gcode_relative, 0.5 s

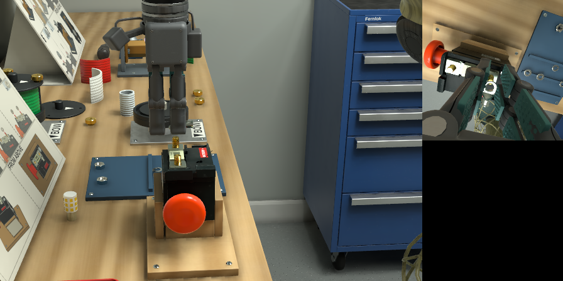R 778 -50 170, 0 0 -100, -41 -91 0, 18. Camera 1191 810 525, -46 -81 -38, -87 49 0

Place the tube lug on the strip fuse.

G91 G1 X-0.8 Y0.7 Z-8.6 A0.0 B0.0 C-0.2 S0.0
